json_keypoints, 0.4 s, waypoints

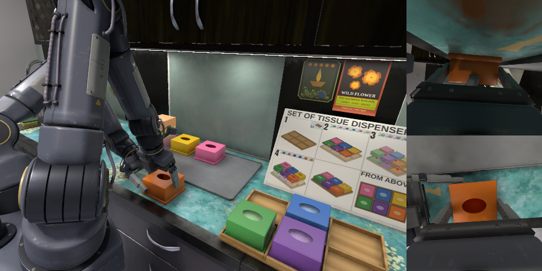R 387 -107 53, 30 0 -95, 2 -100 0, 100. L 389 -72 32, 1 -88 -47, 100 1 0, 110. Base. Camera -81 -565 462, 78 51 -36, 55 -83 3
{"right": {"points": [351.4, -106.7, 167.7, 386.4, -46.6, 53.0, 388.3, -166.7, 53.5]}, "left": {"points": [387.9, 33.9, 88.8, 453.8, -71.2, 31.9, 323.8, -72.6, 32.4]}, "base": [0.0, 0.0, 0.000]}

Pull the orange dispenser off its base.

{"right": {"points": [352.0, -107.2, 167.0, 387.1, -54.0, 52.4, 388.7, -160.0, 52.7]}, "left": {"points": [386.4, 33.1, 87.7, 449.9, -71.4, 30.9, 326.9, -73.7, 30.9]}, "base": [0.2, 0.0, -0.001]}
